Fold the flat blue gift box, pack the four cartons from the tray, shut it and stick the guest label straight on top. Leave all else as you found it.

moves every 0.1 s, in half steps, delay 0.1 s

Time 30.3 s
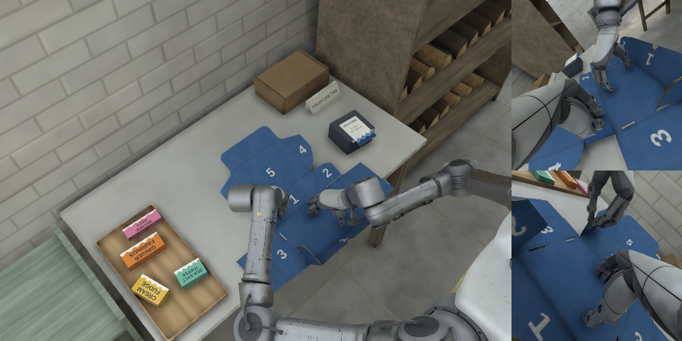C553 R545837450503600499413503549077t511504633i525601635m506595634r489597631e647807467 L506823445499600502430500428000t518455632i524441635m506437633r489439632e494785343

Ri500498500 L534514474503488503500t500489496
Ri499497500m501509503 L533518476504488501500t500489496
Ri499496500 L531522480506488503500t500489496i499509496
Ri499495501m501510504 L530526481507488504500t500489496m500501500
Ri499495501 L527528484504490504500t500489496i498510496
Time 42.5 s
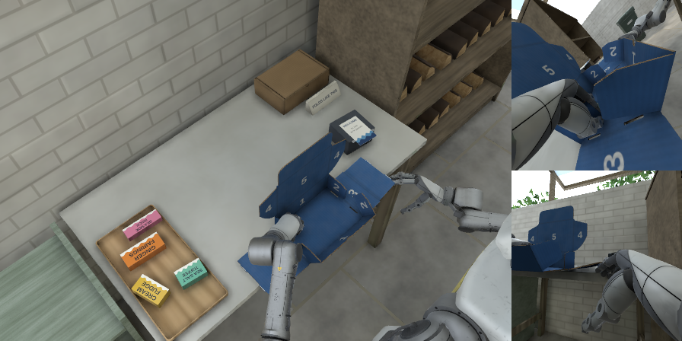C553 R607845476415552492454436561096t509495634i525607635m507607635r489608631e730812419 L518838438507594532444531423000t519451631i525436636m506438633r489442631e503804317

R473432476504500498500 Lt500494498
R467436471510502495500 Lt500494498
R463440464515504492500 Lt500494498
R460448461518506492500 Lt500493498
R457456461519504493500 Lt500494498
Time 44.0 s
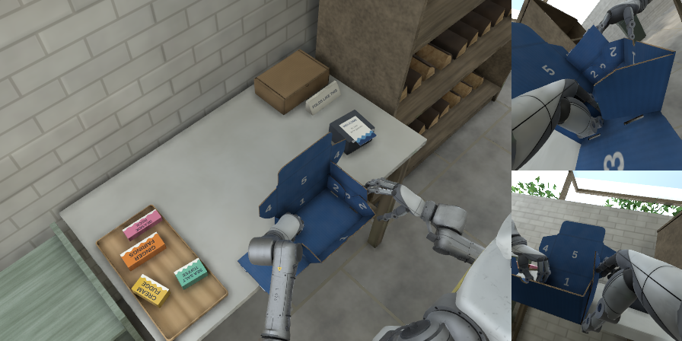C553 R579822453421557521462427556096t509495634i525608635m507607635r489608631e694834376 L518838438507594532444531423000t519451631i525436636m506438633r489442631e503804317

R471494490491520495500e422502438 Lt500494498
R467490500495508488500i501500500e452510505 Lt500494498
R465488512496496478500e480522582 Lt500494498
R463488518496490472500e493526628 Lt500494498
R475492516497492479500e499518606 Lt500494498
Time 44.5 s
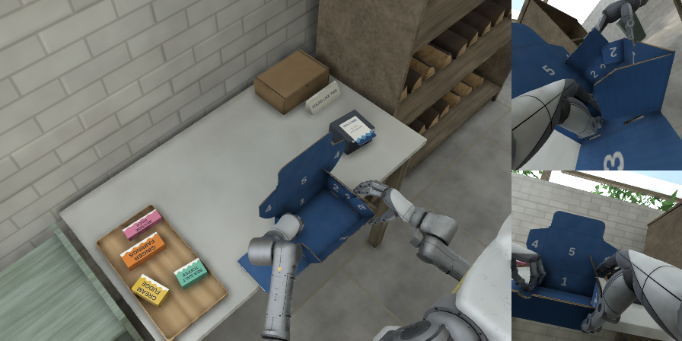C553 R572821452429566525461434564097t509494633i524607636m507607635r489608631e682837380 L518838438507594533444531423000t519451631i525436636m506438633r489442631e503804317

R490498508499496489500i502499500 Lt500494498
Rt500502501 Lt500494498
R499500499 Lt500494498
R496500502500496497500t500502501 Lt500494498
R481500507502492483500t500502500e499504588 Lt500494498
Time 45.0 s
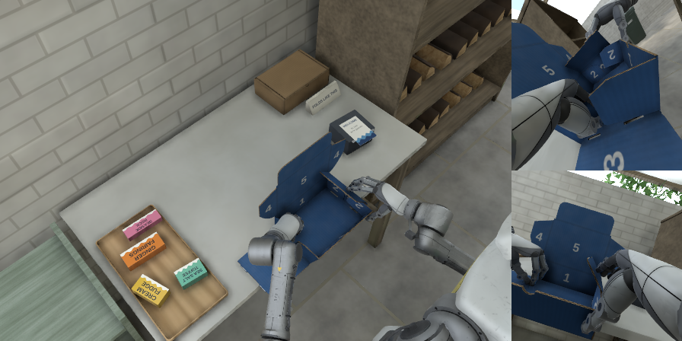C553 R570820454434571523455437564097t509494634i525607635m507607635r489608631e682838386 L518838438507594532444531423000t519451631i525436636m506438633r489442631e503804317

R467500510504486466500t500503500e490500658 Lt500494498
R464502510501480457500e477492678 Lt500494498
R469506505498476458500 Lt500494498
R476512497495472458500t501504501 Lt500494498
R481518491492470458500 Lt500494498
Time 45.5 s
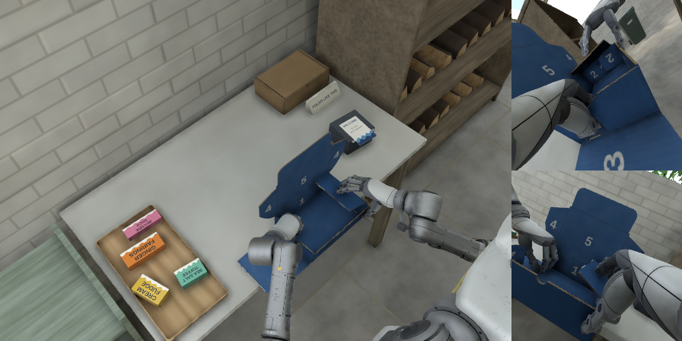C553 R563822454454587515431454555098t509493633i525607635m507607635r489608631e675835421 L518838438507594532444531423000t519451631i525436636m506438633r489442631e503804317

R491524486491468459500t501504501 Lt500494498
R501526484494464462500i499500500 Lt500494498
R515520486497462470500t500499500 Lt500494498
R526512491500460479500 Lt500494498
R533506502502456483500r500496501 Lt500494498
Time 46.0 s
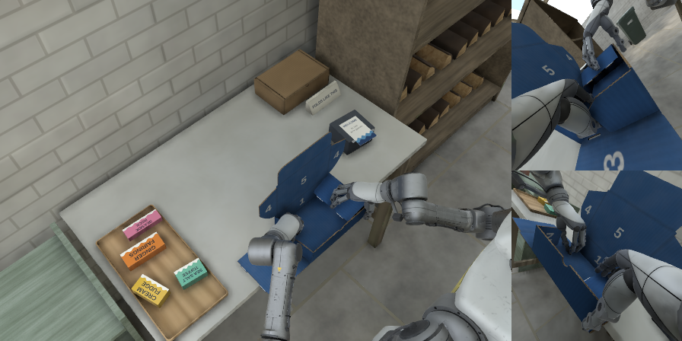C553 R564827450480598502407480532095t510496634i525607636m507608635r489611631e673827443 L518838438507594532444531423000t519450631i525436636m506438633r489442631e503804317

R529506515501452484500t500501500i500499500m500498500 Lt500494498
R510508536499448486500t501504500i500495500m500495500r500493501 Lt500494498
R492506554499446489500 Lt500494498
R480502568507446493500t501504500i500496500m500495500r500499500 Lt500494498
R477500573518448498500t501504500i500496500m500495500r499502500 Lt500494498
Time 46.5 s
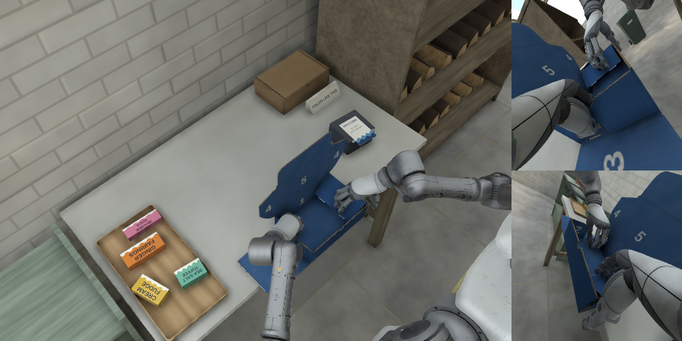C553 R567829457492600499401492487087t510499634i525602636m507604635r490606631e676810465 L518838438507594533444531423000t519451631i525436636m506438633r489442631e503804317

R474500571527450500500t501504500i500496500m499500500 Lt500494498
R474500565531452501500t501504500i500496500m499500500 Lt500494498
R472502550531456498500t501504500i500501500 Lt500494498
R472506537530462497500t501504500i499500500 Lt500494498
R480508520522472496500t501504500 Lt500494498
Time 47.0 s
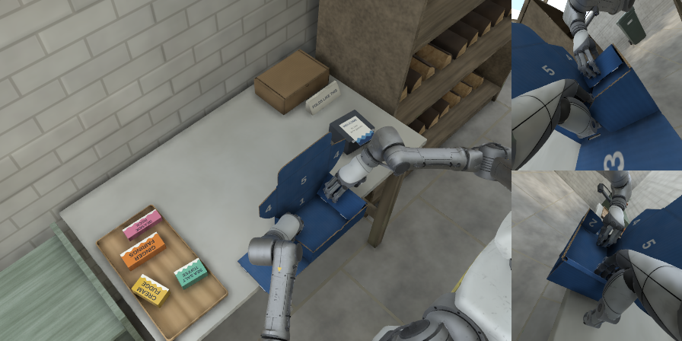C553 R560830473490598519416502446080t511506634i526601635m506603635r489608631e668797477 L518838438507594532444531423000t519451631i525436636m506438633r489442631e503804317

R488510508515484498500t501504500i499499500 Lt500494498
R494510500511492499500t501504500 Lt500494498
R497510495509496502500t501504500 Lt500494498
R498510493507498504500 Lt500494498
R498510493506500503500t501503500 Lt500494498
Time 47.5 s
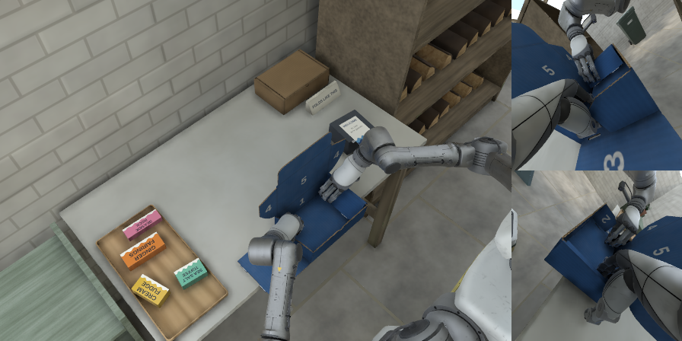C553 R557832475488595529423509437075t512512634i525602635m506603635r489608631e666797477 L518838438507594532444531423000t519451631i525436636m506438633r489442631e503804317

R498510496506500503500t501503500 Lt500494498
R500508497t500503500 Lt500494498
R501508499503500503500 Lt500494498
Rt500502500 Lt500494498
R501506499503500500500 Lt500494498
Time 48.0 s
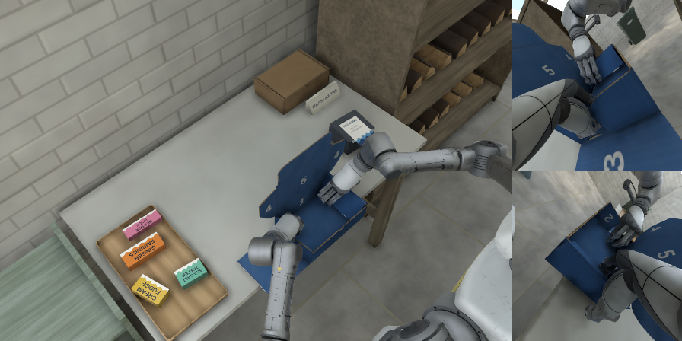C553 R557834474485594532423509437071t513515634i525602635m506603635r489608631e667798476 L518838438507594533444531423000t519451631i525436636m506438633r489442631e503804317

R500504500503500500500t500502500e498508493 Lt500494498
R500504500 Lt500494498
R501504501501500501500 Lt500494498
Rt500501500 Lt500494498
R503502500501500501500t500501500 Lt500494498
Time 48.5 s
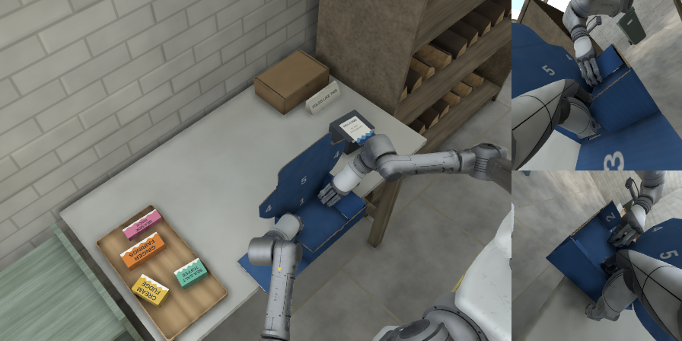C553 R557835474485593533423510437069t513517634i525602635m506603635r489608631e667800475 L518838438507594533444531423000t519451631i525436636m506438633r489442631e503804317

Rt500501500 Lt500494498
R501500499501500501500t500501500 Lt500494498
R500500500t500501500 Lt500494498
R500500500501500501500 Lt500494498
Rt500501500i500495501m500498500r500499500 Lt500494498
